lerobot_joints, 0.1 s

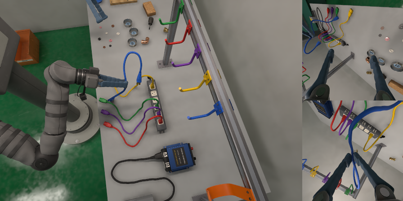R joints 48 33 -52 128 43 -111 50, 606 -129 248, 89 2 -45, -33 71 -62, 6. L joints 61 83 -60 126 -98 57 -148, 489 265 232, 44 -55 -71, 1 79 -61, 124. Camera 685 -451 910, 5 34 -94, 100 -6 3
{"right_j1.pos": 47.5, "right_j2.pos": 32.8, "right_j3.pos": -52.3, "right_j4.pos": 128.0, "right_j5.pos": 43.0, "right_j6.pos": -111.5, "right_j7.pos": 50.4, "right_grip.pos": 5, "left_j1.pos": 60.6, "left_j2.pos": 82.9, "left_j3.pos": -60.0, "left_j4.pos": 125.7, "left_j5.pos": -98.2, "left_j6.pos": 56.5, "left_j7.pos": -147.9, "left_grip.pos": 100}

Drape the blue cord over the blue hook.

{"right_j1.pos": 53.2, "right_j2.pos": 39.4, "right_j3.pos": -52.9, "right_j4.pos": 129.6, "right_j5.pos": 44.7, "right_j6.pos": -106.2, "right_j7.pos": 38.1, "right_grip.pos": 0, "left_j1.pos": 60.6, "left_j2.pos": 82.8, "left_j3.pos": -60.0, "left_j4.pos": 125.7, "left_j5.pos": -98.2, "left_j6.pos": 56.6, "left_j7.pos": -147.9, "left_grip.pos": 100}
